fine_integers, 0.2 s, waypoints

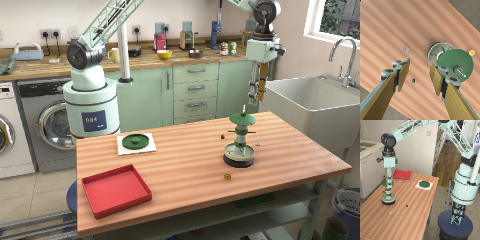R 679 660 260, 1 1 -100, 53 -85 0, 50. Camera 1646 1 703, -85 28 -44, 31 95 0
67899,65995,26036,-30163,-8599,-111,4992

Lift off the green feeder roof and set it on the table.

70024,62568,29836,-30180,-8772,-54,4991
